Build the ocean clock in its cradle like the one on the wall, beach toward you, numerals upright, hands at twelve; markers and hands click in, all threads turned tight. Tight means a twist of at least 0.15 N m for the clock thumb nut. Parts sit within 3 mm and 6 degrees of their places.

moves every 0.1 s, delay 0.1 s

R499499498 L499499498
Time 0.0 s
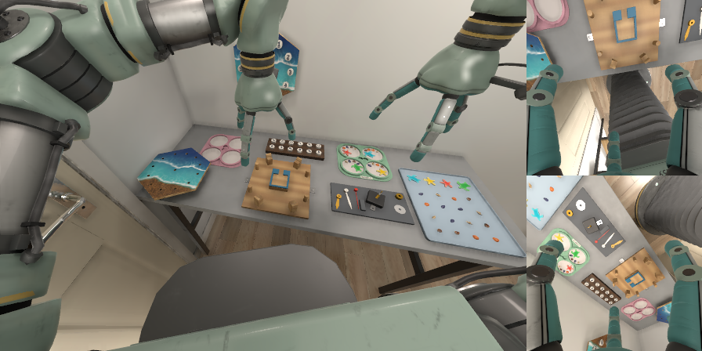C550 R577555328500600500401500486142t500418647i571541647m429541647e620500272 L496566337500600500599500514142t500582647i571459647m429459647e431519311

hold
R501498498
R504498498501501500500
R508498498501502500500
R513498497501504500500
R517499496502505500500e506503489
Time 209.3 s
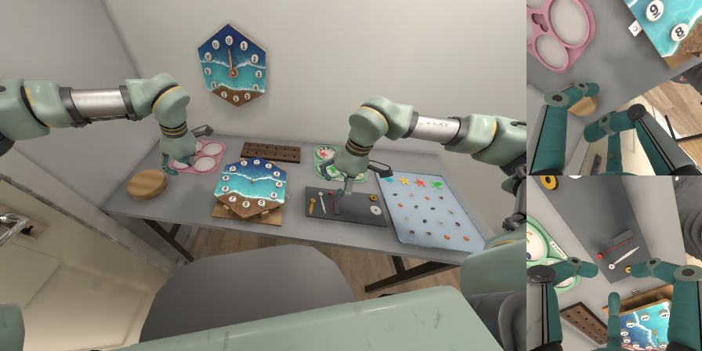C550 R559612336500600500408500462047t500468633i527516633m472516633e620550301 L436601346482598508591519463046t500471602i528484647m472484647e391533299

R588509478500480499500
R583517479500481499500
R564532483500482499500
R542545488500484499500
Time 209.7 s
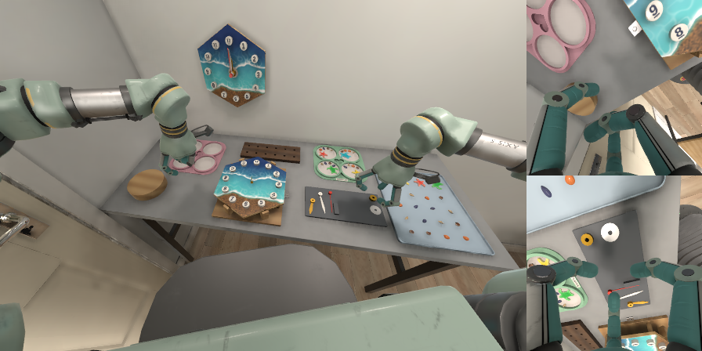C550 R587615330499600500418500443047t500468633i527516633m472516633e634551277 L436601346482598508591519463046t500472602i528484647m472484647e391533299

R521546493500487499500
R509538497500491499500
R502523498
hold
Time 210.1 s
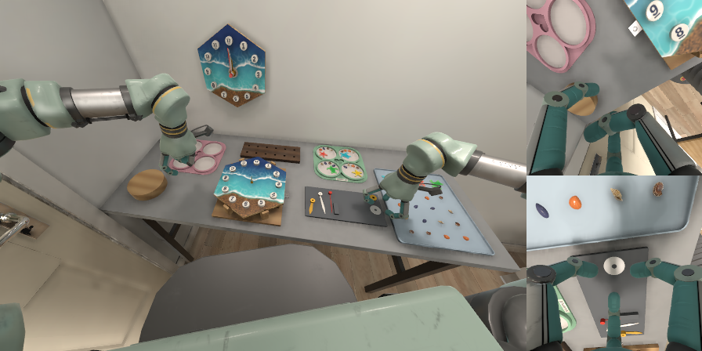C550 R598630327500600500428500430047t500468633i527516633m472516633e637554270 L436602346482598507591519463046t500472602i528484647m472484647e391533299

R499502498501499500500
hold
hold
hold
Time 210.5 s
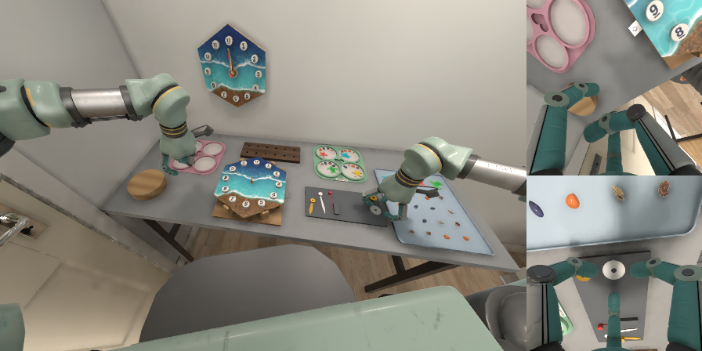C550 R598632326500600500429500429047t500468633i527516633m472516633e637554270 L436601346482598508591519463046t500471602i528484647m472484647e391533299

R499503500
R499507500
R498511500
R498512499
R498510499
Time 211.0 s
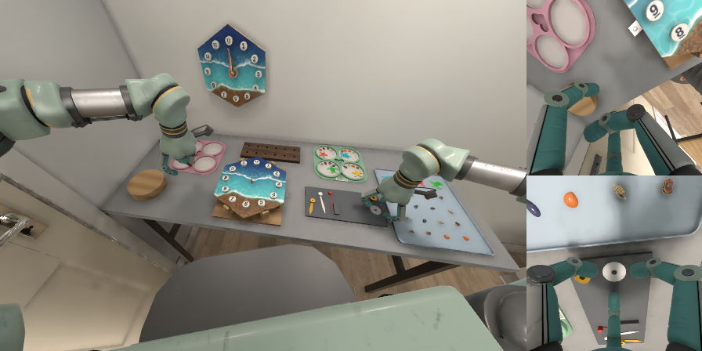C550 R598634327500600500429500429047t500468633i527516633m472516633e637555271 L436601346482598508591519463046t500472602i528484647m472484647e391533299

R499508499
hold
hold
hold
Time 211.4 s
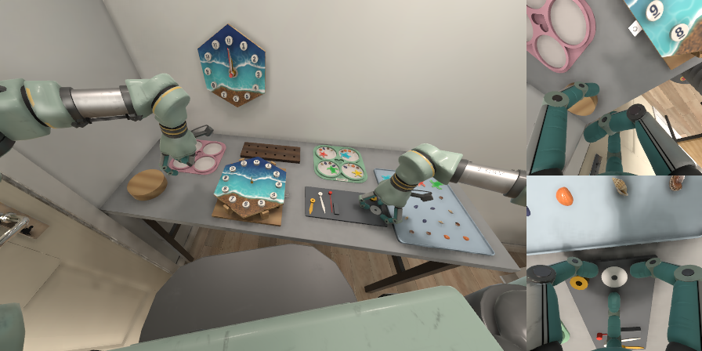C550 R597637327500600500429500429047t500468633i527516633m472516633e636555272 L436601346482598508591519463046t500471602i528484647m472484647e391533299

R499499499
hold
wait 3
R498499499
R497499499
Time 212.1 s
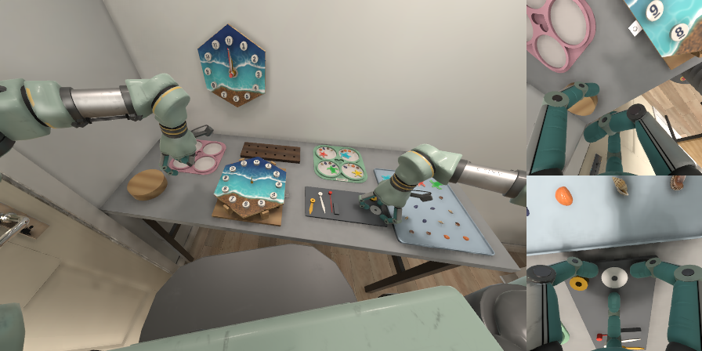C550 R597637327500600500429500429047t500468633i527516633m472516633e636556272 L436601346482598508591519463046t500471602i528484647m472484647e391533299

hold
R498499499
Ri500501500
hold
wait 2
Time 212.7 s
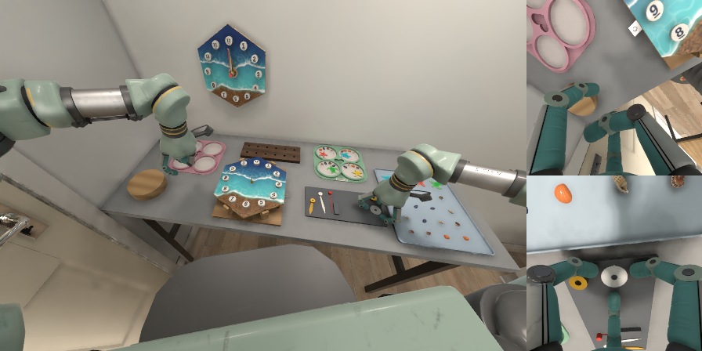C550 R597637327500600500429500429047t500468632i527515632m473515632e636556272 L436601346482598508591519463046t500471602i528484647m472484647e391533299

R499500499
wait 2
Rt500503500i497499500m503499500
Rt500504500i496498500m504498500
hold
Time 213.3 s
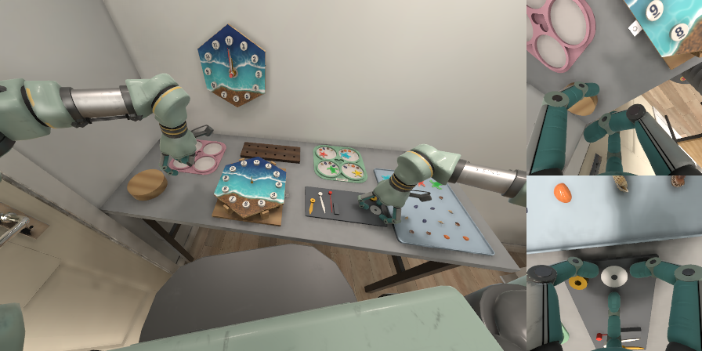C549 R597637327500600500429500429045t500470632i527515632m473515632e636556273 L436601346482598508591519463046t500471602i528484647m472484647e391533299

Rt500504500i496498500m504498500
Rt500505500i496498500m504498500
Ri496498501
Rt500504501i496498501m504498501
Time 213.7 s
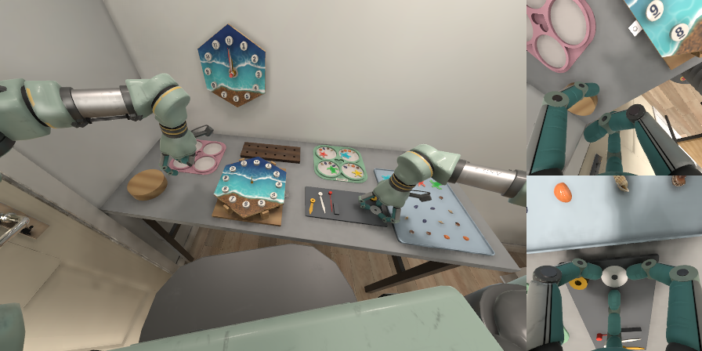C550 R597638327500600500429500429036t500474632i523513632m477513632e636556273 L436601346482598508591519463046t500472602i528484647m472484647e391533299

Ri496498501m504498501
Rt500503500i496498500m504498500
Rt500503500i496498500m504497500
Rt500499499i499499499m501499499
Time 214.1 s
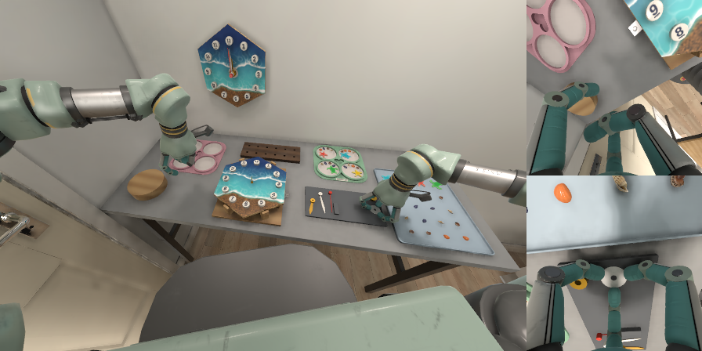C549 R597637327500600500429500429029t500477633i520511633m481511633e636556273 L436601346482598508591519463046t500471602i528484647m472484647e391533299

Rt500501498i496498497m504497497
R500500499t500503498i494497497m505497497
R500496499
R500492499i495498498
R500488499
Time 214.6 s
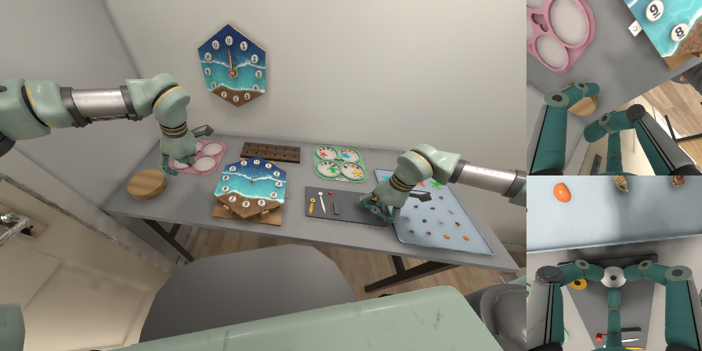C549 R597637327500600500429500429029t500477633i519511633m481511633e636556273 L436602346482598508591519463046t500472602i528484647m472484647e391533299

R499486499t500503498
R499485499
R499486499
R500489499
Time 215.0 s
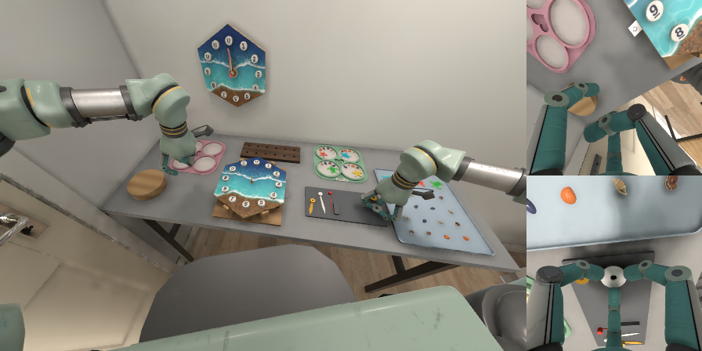C550 R597634327500600500429500429028t500477633i519511633m481511633e637555272 L436601346482598508591519463046t500471602i528484647m472484647e391533299

hold
hold
R499498499
hold
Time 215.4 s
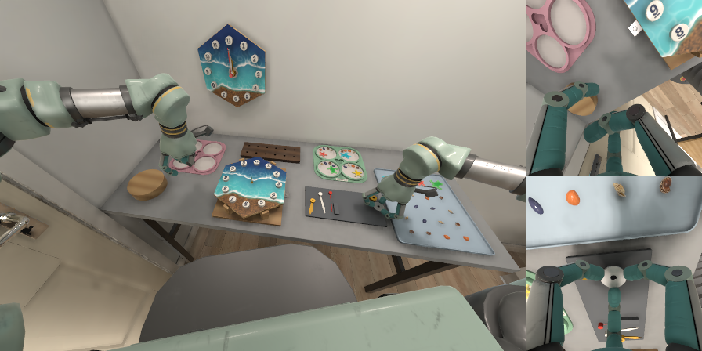C550 R597632327500600500429500429028t500477633i519511633m481511633e637554271 L436601346482598508591519463046t500471602i528484647m472484647e391533299

hold
R499490499
R498481499
R495464500
R488454501e498488506 Le501502501
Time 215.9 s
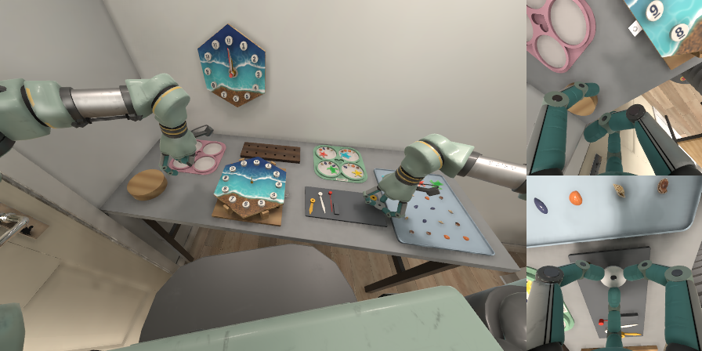C550 R597629327500600500429500429028t500477633i519511633m481511633e637554271 L436601346482598508591519463046t500472602i528484647m472484647e391533299

R467454505
R445462510
R426476513
R416488516
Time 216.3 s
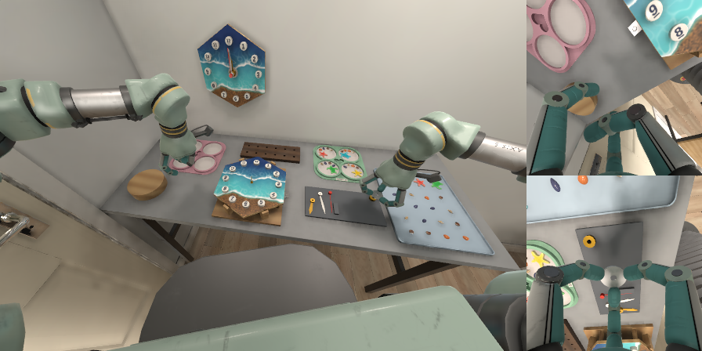C549 R586616329500600501429500429028t500477633i519511633m481511633e635551276 L436601346482598508591519463046t500471602i528484647m472484647e391533299

R412495516
R411498516
R411498515
R410498515e432501566
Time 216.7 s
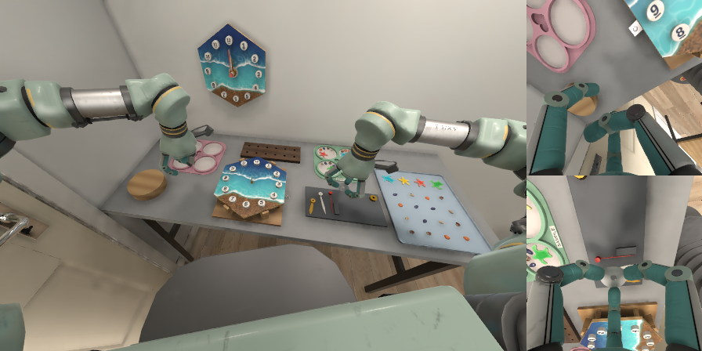C550 R559614335500600500429500429028t500477633i519511633m481511633e623549297 L436602346482598507591519463046t500471602i528484647m472484647e391533299

R410499516e426502561
R410499516e424502554
R411499516e420503547
R411498515
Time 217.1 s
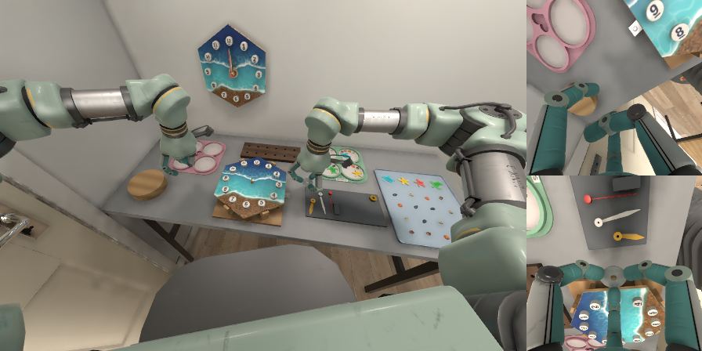C550 R531614341500600500429500429028t500477633i519511633m481511633e601550317 L436602346482598508591519463046t500472602i528484647m472484647e391533299

R411498516
R412498515
R419499514t500502499i494497497
R428499512
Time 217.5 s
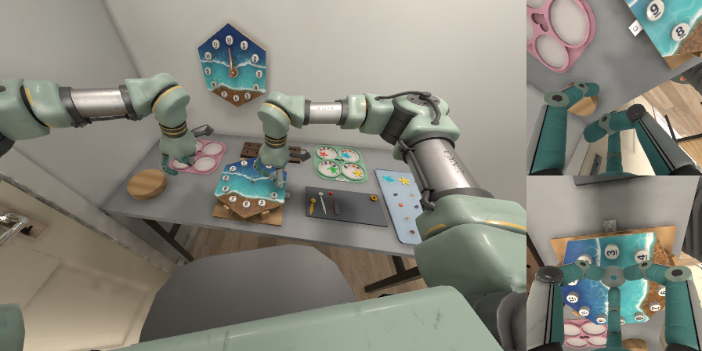C550 R504614346501600500429500429028t500477633i519511633m481511633e575550329 L437601346482598508591519463046t500471602i528484647m472484647e392533299

R445500509
R461500506
R478500503
hold
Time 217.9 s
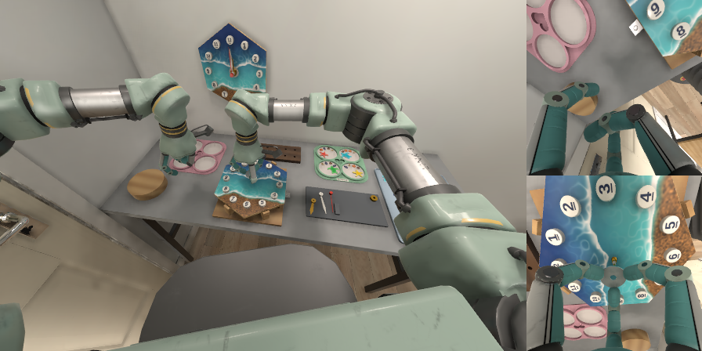C550 R486614349501600500429500429028t500477633i519511633m481511633e556550332 L437601345482598508591519463046t500472602i528484647m472484647e392533298

R497499500
hold
hold
hold
hold
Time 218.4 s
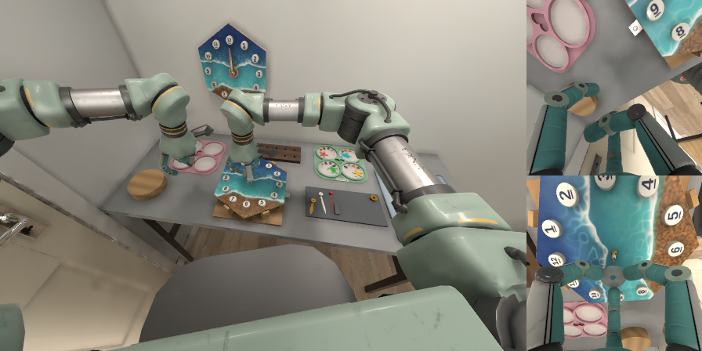C550 R484614350500600500429500429028t500477633i519511633m481511633e552550332 L437601345482598508591519463046t500471602i528484647m472484647e392533298

hold
R503499499
hold
hold
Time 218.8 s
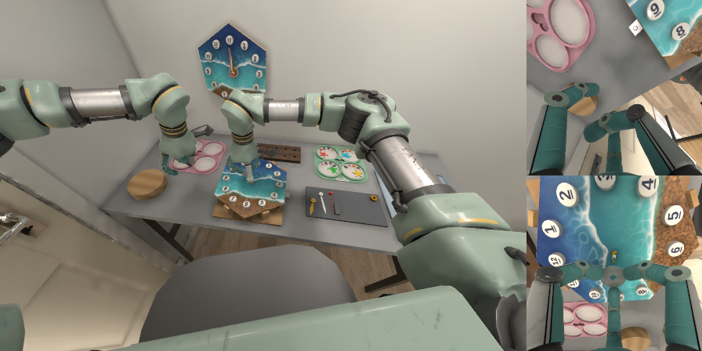C550 R484614350500600500429500429028t500477633i519511633m481511633e553550332 L437601345482598508591519463046t500471602i528484647m472484647e392533299

hold
hold
hold
R504500497
R508501496
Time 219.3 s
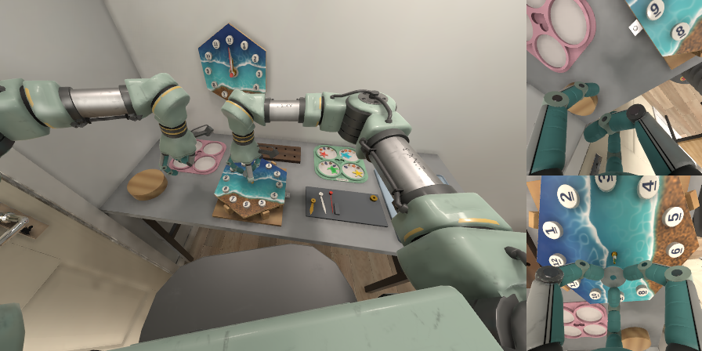C550 R485614350500600500429500429028t500477633i519511633m481511633e553551332 L437601345482598508591519463046t500472602i528484647m472484647e392533298

R511503495
R512504495
R509506496
R506508497
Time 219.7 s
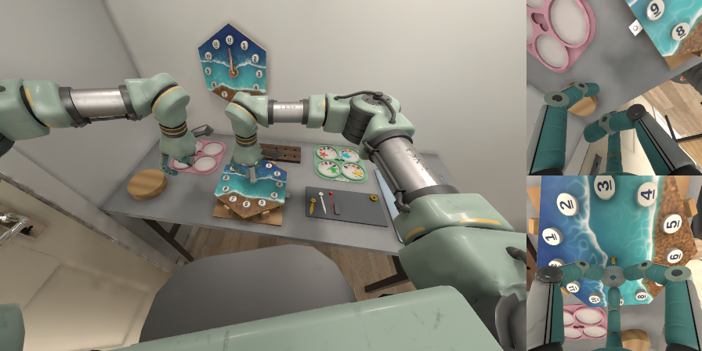C550 R487615349500600500429500429028t500477633i519511633m481511633e556551332 L437601345482598508591519463046t500471602i528484647m472484647e392533298

R502511498
R501512499
R500512499
R500510499
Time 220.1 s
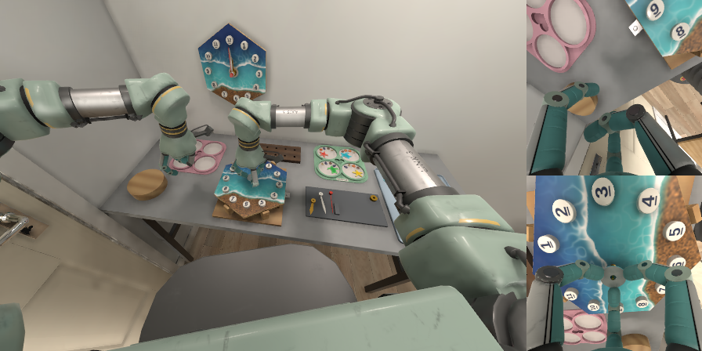C550 R488618348500600500429500429028t500477633i519511633m481511633e557553332 L437601345482598508591519463046t500472602i528484647m472484647e392533299

R501509499
R501507499
R501506499
R501505499
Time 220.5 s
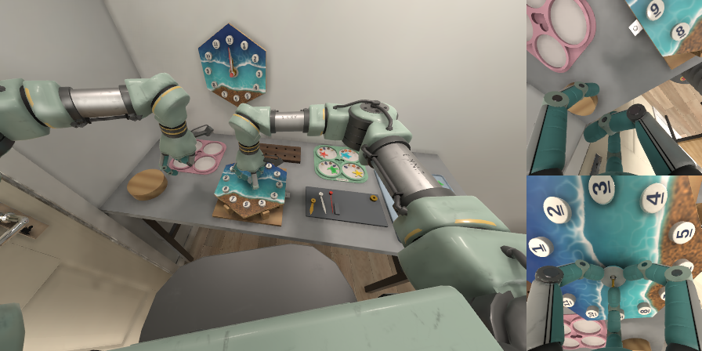C550 R488622349500600500429500429028t500477633i519511633m481511633e557556332 L437601345482598508591519463046t500471602i528484647m472484647e392533298

R501505499
R500505499
R500504499
hold
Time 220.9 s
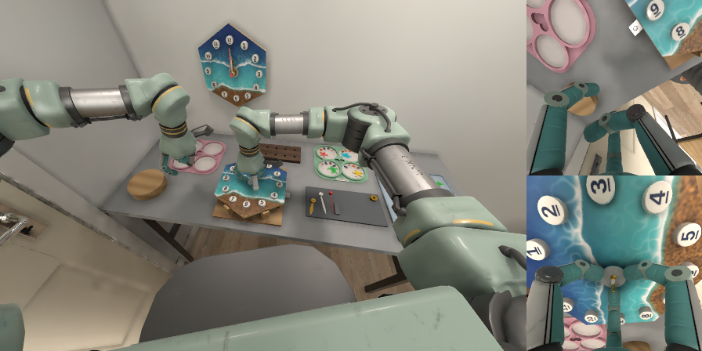C550 R488624349500600500429500429028t500477633i519511633m481511633e557557332 L437601345482598508591519463046t500472602i528484647m472484647e392533299

R501501499
hold
hold
hold
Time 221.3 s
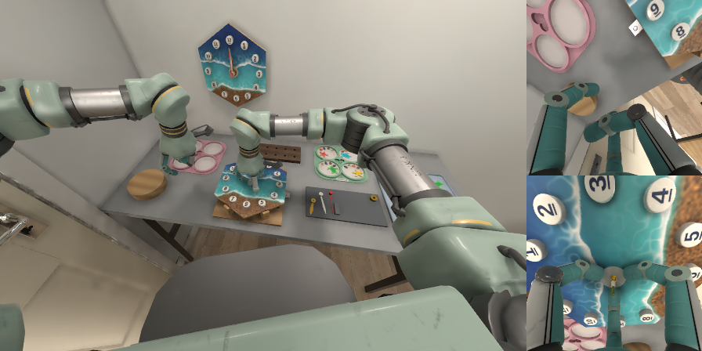C550 R488625349500600500429500429028t500477633i519511633m481511633e557558332 L437601345482598508591519463046t500471602i528484647m472484647e392533298

hold
Rt500501499i497498498m503499498
Rt500501500i499500500m501500500
Rt500498500i501501500m499501500
Rt500497500i503502500m497502500
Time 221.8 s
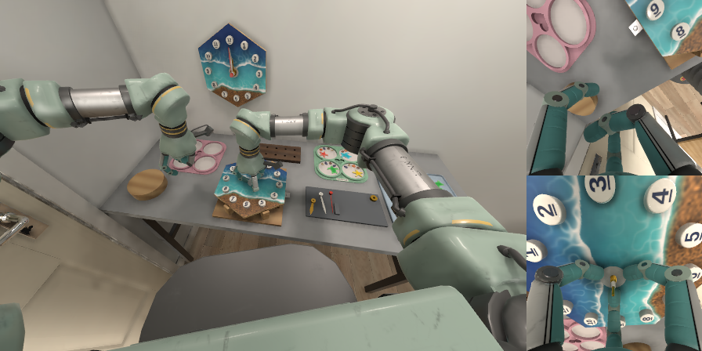C550 R488625349500600500429500429029t500476633i519510633m481511633e557558332 L437601345482598508591519463046t500471602i528484647m472484647e392533299

Rt500495500i504503500m496502500
Rt500492500i508504500m492504500
Rt500493501i507505501m492504501
Rm494504501
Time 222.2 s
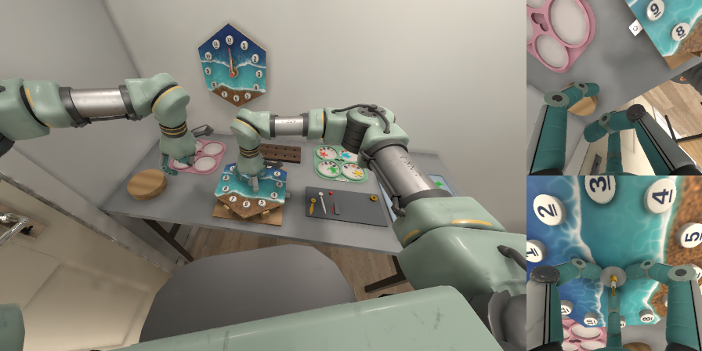C550 R488625349500600500429500429038t500471633i523513633m477513633e557558332 L437601345482598508591519463046t500472602i528484647m472484647e392533299

Ri504503501m496503501
Ri503502501
R500495499m498502501
R500487498i502501501
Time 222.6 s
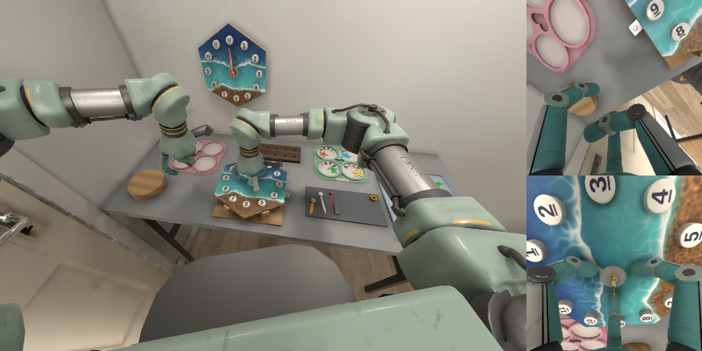C550 R488625349500600500429500429050t500467634i528517633m472516633e557558332 L437601346482598508591519463046t500471602i528484647m472484647e392533299

R502476498500497500500m499501501
R505465498500493500500i499500500m500499500
R515465498500488500500i499499500m501499500
R529472496500483500500
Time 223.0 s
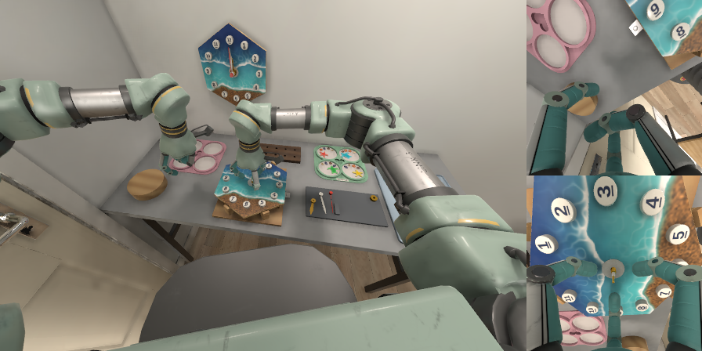C550 R489618348500600500432500426052t500467634i529517634m471517634e557554332 L437601345482598508591519463046t500471602i528484647m472484647e392533298

R548484495500478500500
R566492493500472500500
R579497493500468500500
R587499491499465500500
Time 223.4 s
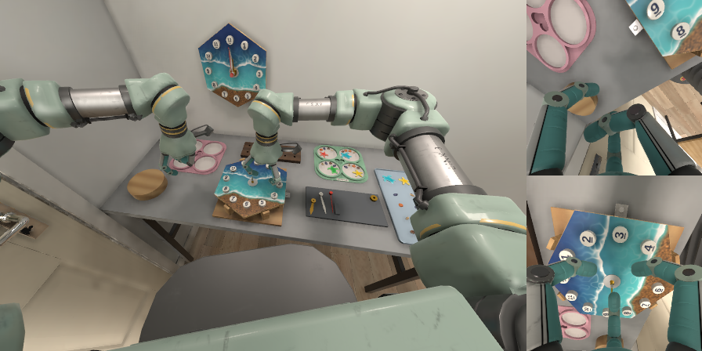C550 R504613347500600501452501412050t500467634i529516634m471516634e569548331 L437601345482598508591519463046t500472602i528484647m472484647e392533298

R590500490499463500500
R591500490499462500500
R591500490500462500500
R591500490500462499500
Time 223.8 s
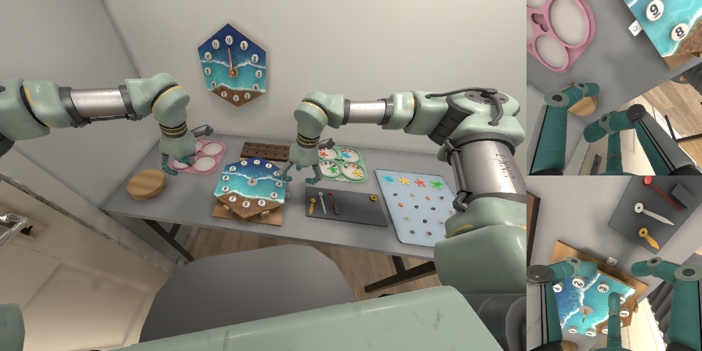C550 R532613345499600500490500400050t500467634i529516634m471516634e594545321 L436601345482598508591519463046t500471602i528484647m472484647e391533299

R590500490500462499500
R590500490500462499500
R590500490500462500500
R590500490500462500500
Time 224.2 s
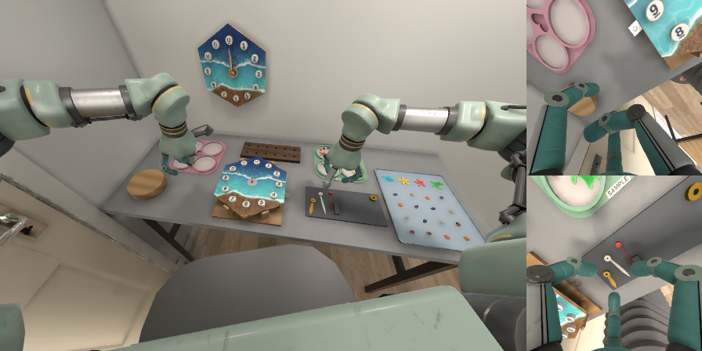C550 R560614342500600500531500405050t500467634i529516634m471516634e616543305 L436601346482598508591519463046t500472602i528484647m472484647e391533299

R589503490500461500500
R587509491500461499500
R575522492500463499500
R554537494500466499500
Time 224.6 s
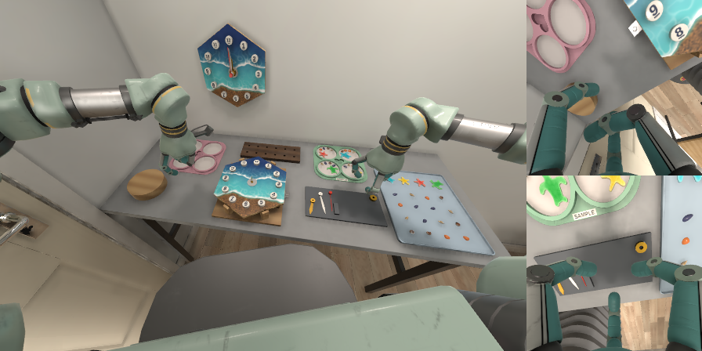C550 R585615340499600500563501422050t500467634i529516634m471516634e630545286 L436601346482598508591519463046t500471602i528484647m472484647e391533299

R532544495500472499500e504510492
R514541497500479499500
R505529498501487499500
hold
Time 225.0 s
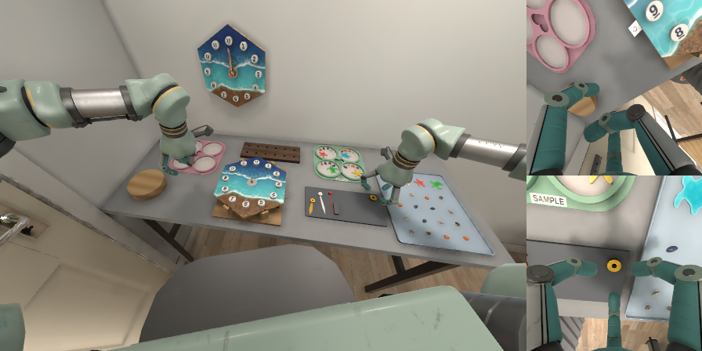C550 R599629338500600499586500448050t500467634i529516634m471516634e633549280 L436602346482598508591519463046t500472602i528484647m472484647e391533299

R499505499501497500500
hold
hold
R499499499
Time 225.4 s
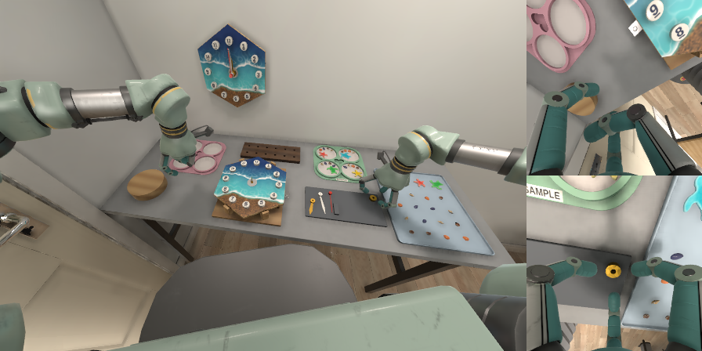C550 R600632338500600500588500452050t500467634i529516634m471516634e633550280 L436602346482598508591519463046t500471602i528484647m472484647e391533299

Rt500504499i496498499m503498499
R499503499t500505499m504498499
R499507499i496498499
R499511499i495497499m504498499
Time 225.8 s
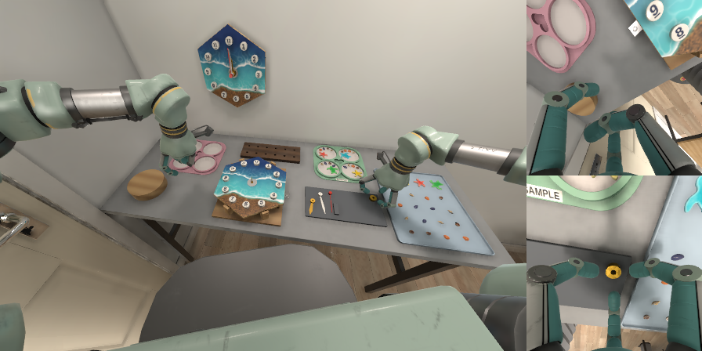C550 R600633338500600500588500452043t500470633i526515633m474515633e633550280 L436602346482598508591519463046t500471602i528484647m472484647e391533299

R499512499m504498500
R499511499m503498500
R499509499t500503499i499500499m501499499
Rt500505498i497498498m503498497
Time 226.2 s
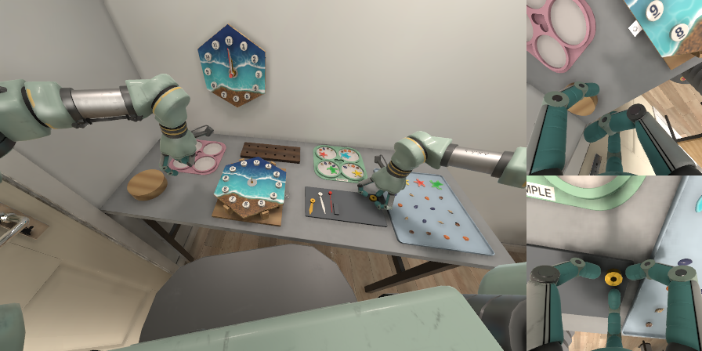C550 R600637338500600500588500452037t500472633i522513632m478513633e633551281 L436602346482598508591519463046t500472602i528484647m472484647e391533299

Rt500501500i499499500m502499499
Rt500501500i497498499m504498499
Rt500501500i496498499m504498499
Rt500500501i502501501m498501501
